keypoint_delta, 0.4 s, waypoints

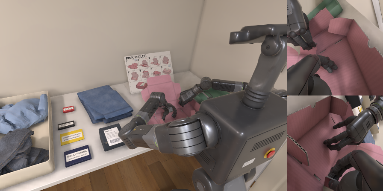R 312 729 963, -7 91 41, -92 10 -38, 0, tips 14 39 125, 24 52 124, 8 51 125, -10 41 57, -21 40 52. L 201 774 864, -1 100 0, -83 -1 -56, 74, tips 15 -3 125, 24 -93 126, 7 -92 125, -10 -41 63, -22 -39 57. Base. Camera 791, 3 57 82, 100 -5 0

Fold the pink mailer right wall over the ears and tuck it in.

R510526476498495510497495511t505522491i498493497m498491495r500500500l501499501 L499513499491496492498502499t500503499i499499500m499499501r500500501l501500502 B500500500
